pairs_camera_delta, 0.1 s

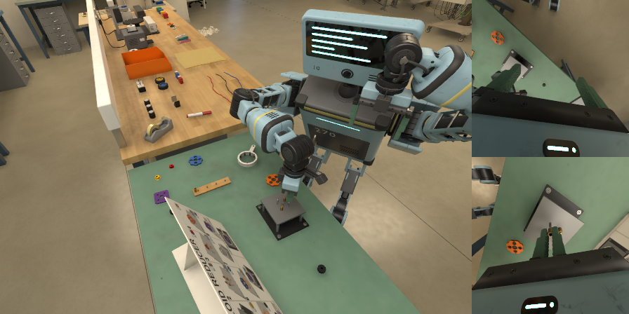R 182 133 856, 5 74 67, -34 64 -69, 9. L 388 -82 719, 6 74 67, 82 35 -45, 110. Base. Camera 809, -5 -74 -68

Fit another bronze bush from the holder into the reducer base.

R: position x=+0 y=+3 z=+3 rotation rx=+0.0 ry=+0.0 rz=+0.0 grip=-9 | L: position x=+0 y=+0 z=+0 | base forward=+0 left=+0 turn_left=+0.0
